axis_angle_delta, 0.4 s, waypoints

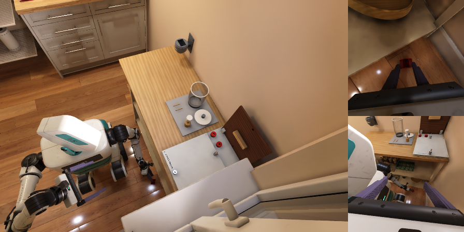R 290 77 1020, -22 70 -68, 98 14 -17, 128. L 257 368 90, 53 20 -82, 80 -43 42, 43. Base. Camera 543 252 2012, -37 27 -89, 41 91 10

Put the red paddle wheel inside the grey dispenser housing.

right position: 0.0 0.0 0.0
left position: 2.2 0.8 -3.8; rotation: 0.43 0.81 -0.40 1.6
base: 0.0 0.0 0.0
